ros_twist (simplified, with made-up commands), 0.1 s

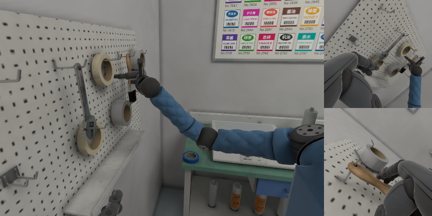R 673 -487 629, 96 -28 0, -28 -96 0, 96, tips 17 -13 122, 29 103 124, 6 107 125, -13 40 67. L 389 103 542, -18 -98 -13, -98 18 -3, 96, tips 17 13 122, 29 -106 124, 6 -107 125, -18 -107 121. Camera 334 275 762, 22 -92 -33, -97 -23 -1

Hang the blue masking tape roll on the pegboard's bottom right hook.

right_twist: {linear: {x: -0.075, y: -0.005, z: -0.003}, angular: {x: 0.00, y: 0.00, z: 0.00}}
right_gripper: {position: 0.096}
right_thumb: {thumb_x: 0.000, thumb_y: 0.000, thumb_z: 0.000}
right_index: {index_x: 0.000, index_y: 0.000, index_z: 0.000}
right_middle: {middle_x: 0.000, middle_y: 0.000, middle_z: 0.000}
right_ring: {ring_x: 0.000, ring_y: 0.000, ring_z: 0.000}
left_twist: {linear: {x: 0.000, y: 0.000, z: 0.000}, angular: {x: 0.00, y: 0.00, z: 0.00}}
left_gripper: {position: 0.096}
left_thumb: {thumb_x: 0.000, thumb_y: 0.000, thumb_z: 0.000}
left_index: {index_x: 0.000, index_y: 0.000, index_z: 0.000}
left_middle: {middle_x: 0.000, middle_y: 0.000, middle_z: 0.000}
left_ring: {ring_x: 0.000, ring_y: 0.000, ring_z: 0.000}
